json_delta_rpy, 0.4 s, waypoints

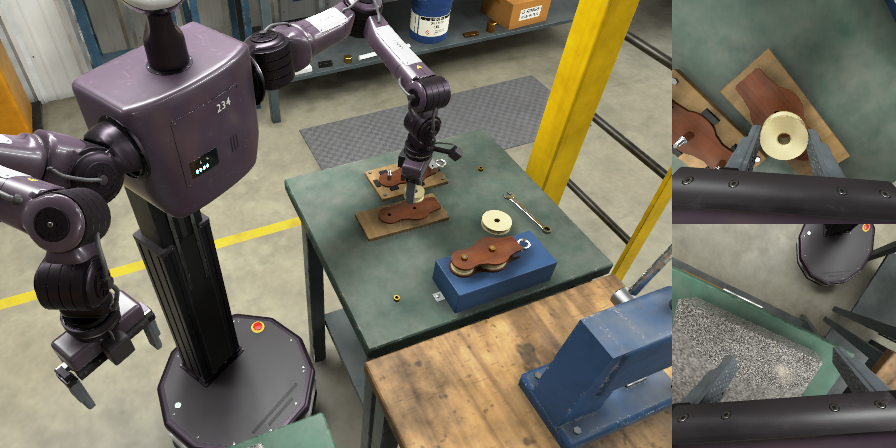R 331 -389 322, 0 0 -100, 0 100 0, 110. L 350 420 93, 1 0 -100, 25 -97 0, 50. Base. Camera 834 -521 1058, -43 55 -72, 79 61 0

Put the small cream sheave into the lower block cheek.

{"right": {"position": {"x": -0.4, "y": -0.3, "z": 0.0}, "rotation": {"roll": 0.0, "pitch": -0.1, "yaw": 0.0}}, "left": {"position": {"x": -114.9, "y": 70.5, "z": -7.7}, "rotation": {"roll": 0.0, "pitch": 0.4, "yaw": 12.9}, "grip": 0.37}, "base": {"forward": 0.1, "left": -0.1, "turn_left": 0.0}}
